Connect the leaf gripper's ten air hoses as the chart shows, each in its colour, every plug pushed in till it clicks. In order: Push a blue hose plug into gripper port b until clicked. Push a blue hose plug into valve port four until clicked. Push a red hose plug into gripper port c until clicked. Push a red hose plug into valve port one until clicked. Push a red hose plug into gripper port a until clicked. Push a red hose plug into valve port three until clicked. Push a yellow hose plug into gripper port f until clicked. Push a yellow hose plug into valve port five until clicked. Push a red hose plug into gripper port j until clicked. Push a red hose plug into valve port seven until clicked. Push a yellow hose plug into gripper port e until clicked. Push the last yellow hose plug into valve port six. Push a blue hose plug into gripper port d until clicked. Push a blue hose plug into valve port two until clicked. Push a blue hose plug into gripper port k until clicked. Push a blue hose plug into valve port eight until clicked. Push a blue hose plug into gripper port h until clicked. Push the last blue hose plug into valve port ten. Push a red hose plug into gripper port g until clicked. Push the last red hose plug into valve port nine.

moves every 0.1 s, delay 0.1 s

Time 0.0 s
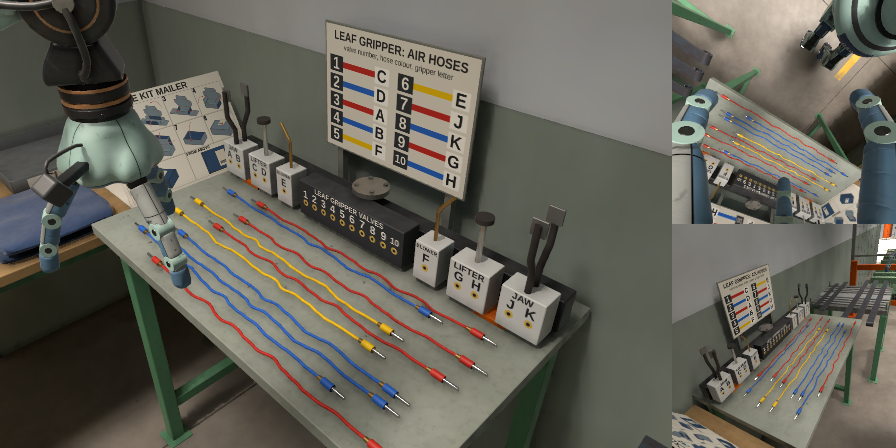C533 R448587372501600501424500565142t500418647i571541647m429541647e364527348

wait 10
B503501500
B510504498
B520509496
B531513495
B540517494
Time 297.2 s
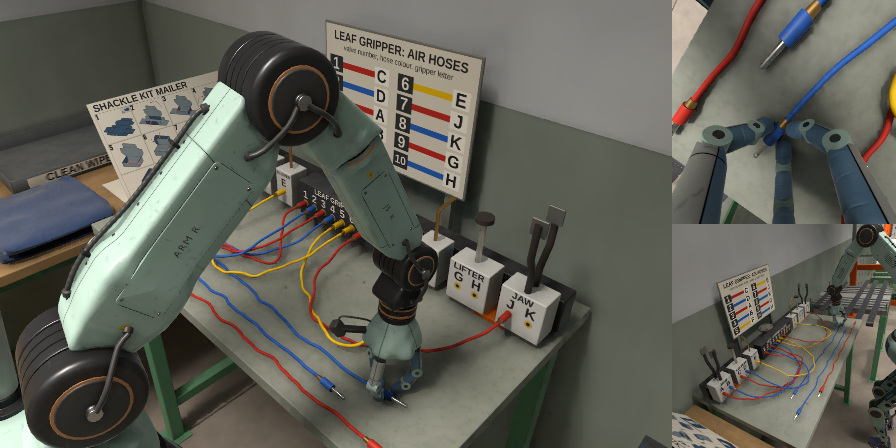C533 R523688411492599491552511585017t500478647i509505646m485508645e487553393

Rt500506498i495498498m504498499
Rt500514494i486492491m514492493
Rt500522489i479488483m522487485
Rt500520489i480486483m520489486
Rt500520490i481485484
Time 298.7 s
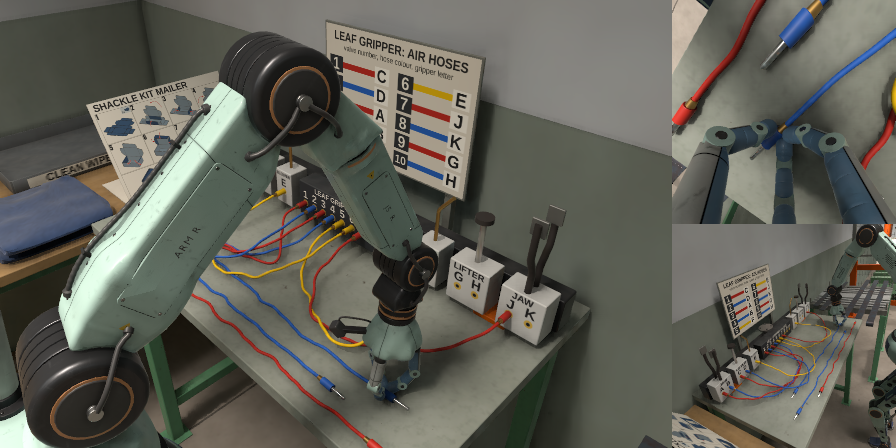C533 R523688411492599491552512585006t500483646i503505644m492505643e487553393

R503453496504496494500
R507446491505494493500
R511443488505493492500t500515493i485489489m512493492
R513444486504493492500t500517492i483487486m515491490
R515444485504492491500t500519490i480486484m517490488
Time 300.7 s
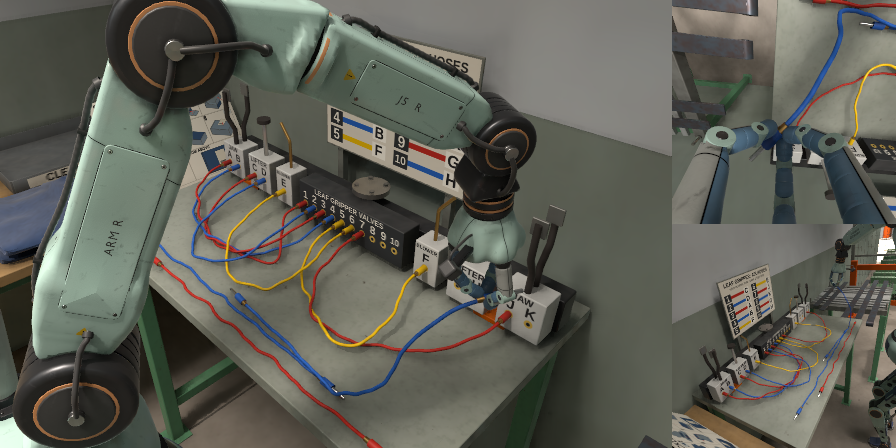C533 R555630401511599510462495592006t500483646i503505644m492505643e470536373

R522551526500480507500t500520489i479485482m519489486
R522551526501481506500
R523550526502483505500
R523548525503484503500
R523545525503486501500
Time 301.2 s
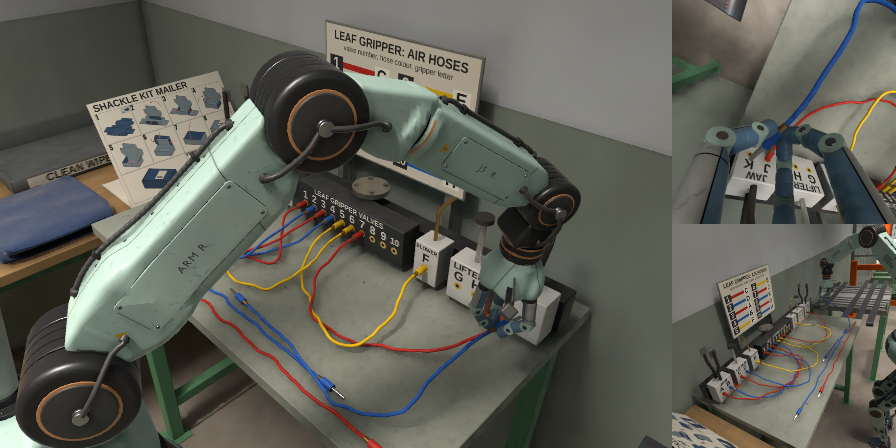C533 R566658416492599510432488573005t500483646i503505644m492505643e497558384

R521538524503489499500
R518528520502493498500
R515517514502496498500
R509508507
Rt500517491i482486485m516490489
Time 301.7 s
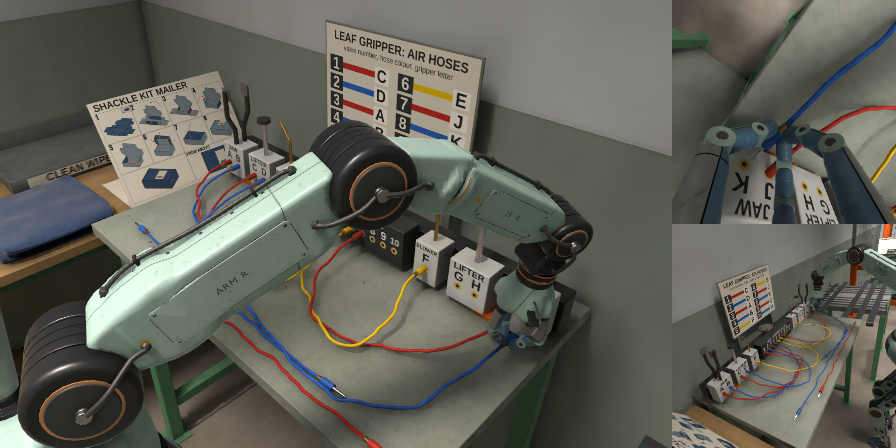C533 R577676427490599512420485558005t500483646i503505644m492505643e509579391

Rt500514493i486489489m512493492
hold
R500500501500500499500
R502500502500497499500
R503501503500495500500
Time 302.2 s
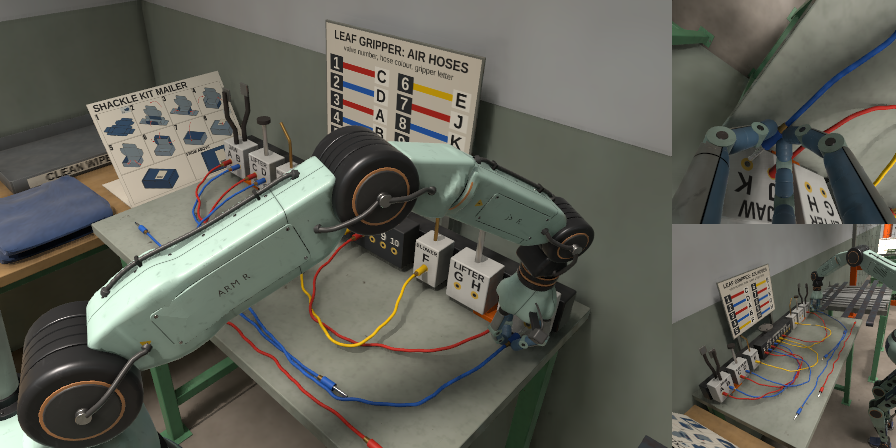C533 R577677428491599512420485558006t500483646i503505644m492505643e509579391

R504501504500495500500
R504500504500496500500
R504500504
R504500503
R504499503
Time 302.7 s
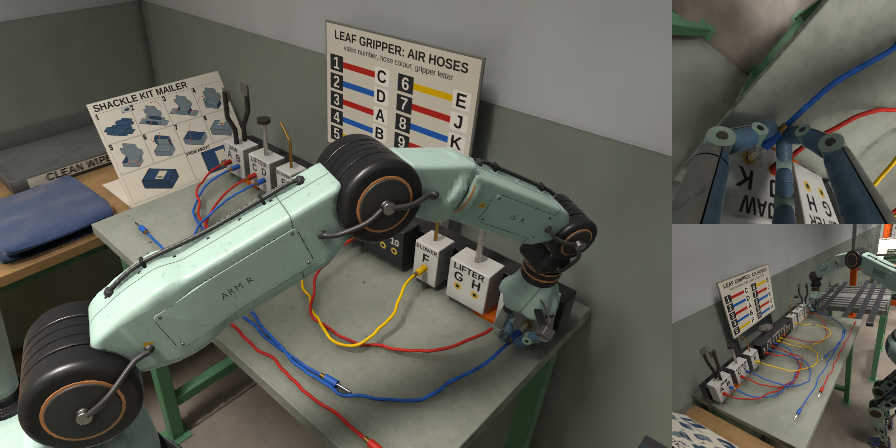C533 R579677430490599511416485552006t500483646i503505644m492505643e511583392

R504499504
R504499504
R504499503501500499500
R505499504503499497500
R504499504506499493500t500516492i484487487m514491490
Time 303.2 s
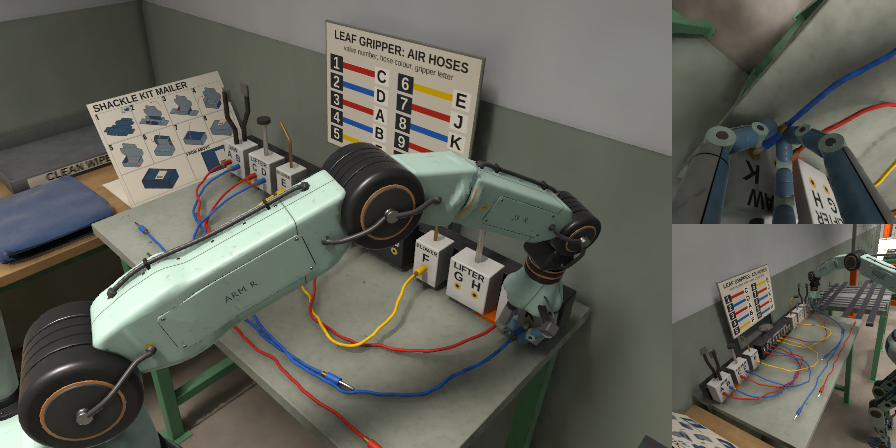C533 R581677431490599512416485552006t500483646i503505645m492505643e512585393

R504499504508500491500t500518490i481486484m517490488
Rt500520489i479484482m519489486
R502499502502500498500
R502500502
hold
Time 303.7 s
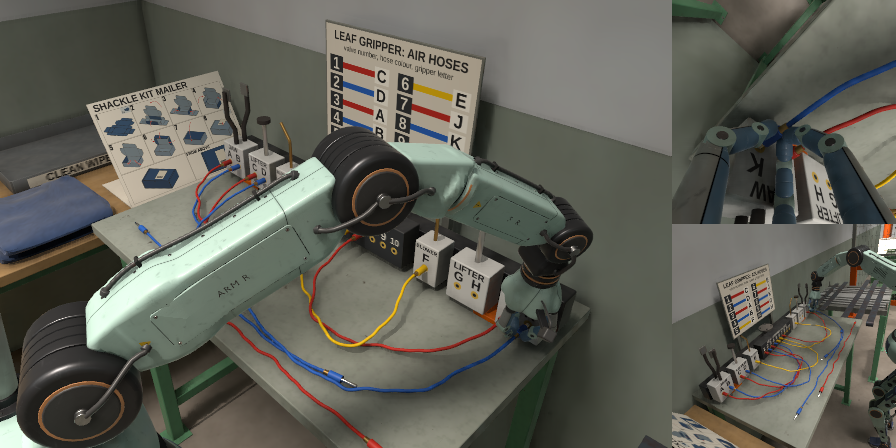C533 R582677432499598520414489550005t500484646i503505644m492505643e510580391

R501499502501500499500t500519490i480485483m518489487
R500500500502502498500t500513494i489490490m511493493
R499500499504503497500t500501499i505499499m498501500
R498500499507503495500t500494501i516506502m489506503
R498500499509504493500t500493501i517506502m489506503
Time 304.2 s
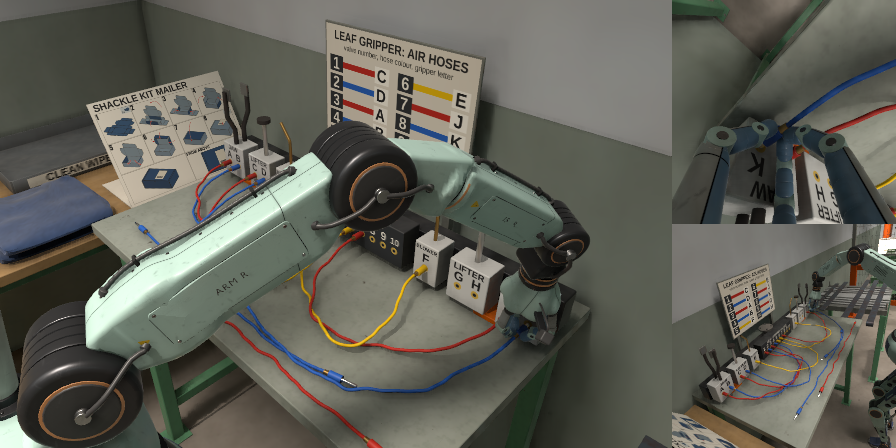C533 R582677432502597523415489552007t500483646i503506644m492505644e509577390

R497502498511506492500t500494501i517506503
R498503498512507491500t500504500i500498501m502498501
R499503498512507491500t500505500i497498501m503498501
R499503498510506492500t500506500m504498500
Rt500500499i495497500m505497500
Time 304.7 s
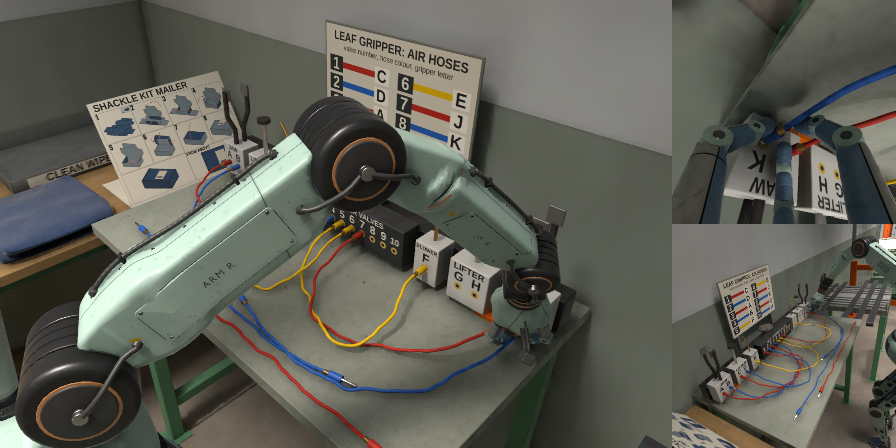C533 R582677432519589541420491559022t500480647i517509647m484509647e505568386

Rt500499500i495497500m505497500
Ri494497500m505497500
Ri494497499m501499499
Ri494497499m500500499
Ri495497499
